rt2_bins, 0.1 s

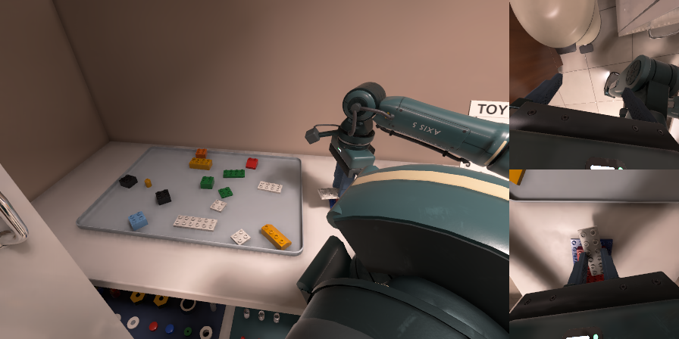R 206 -526 847, 0 0 -100, 71 -70 -1, 24. L 133 283 528, 0 13 -99, 13 -98 -13, 110. Base. Head -50 36. Camera 86 -67 1209, 52 -62 -58, -77 -64 0

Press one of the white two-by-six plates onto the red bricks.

0 115 117 126 127 129 116 224 128 128 128 128 128 128 0 128 128 128 128 128
